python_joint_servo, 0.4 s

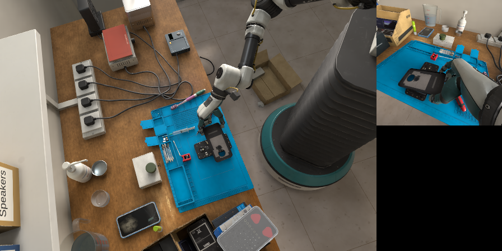R joints -25 54 102 19 -28 84, 410 -464 50, 35 36 -86, 74 -67 2, 47, tips 15 3 124, 15 88 125, 7 44 69, -10 40 61, -21 40 56. Torso joints 348. Camera 760 -298 991, -31 -25 -92, -46 88 -8
arm.servo_j([-0.436, 0.938, 1.783, 0.326, -0.496, 1.472])
arm.gripper.move(0.047)
arm.move_thumb(0.015, 0.003, 0.124)
arm.move_index(0.015, 0.088, 0.125)
arm.move_middle(0.007, 0.044, 0.069)
arm.move_ring(-0.010, 0.040, 0.061)
arm.move_little(-0.021, 0.040, 0.056)
torso.move(0.348)

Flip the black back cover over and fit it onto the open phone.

arm.servo_j([-0.320, 1.085, 1.880, 0.482, -0.715, 1.029])
arm.gripper.move(0.032)
arm.move_thumb(0.015, 0.008, 0.125)
arm.move_index(0.015, 0.082, 0.125)
arm.move_middle(0.007, 0.043, 0.067)
arm.move_ring(-0.010, 0.041, 0.060)
arm.move_little(-0.021, 0.041, 0.054)
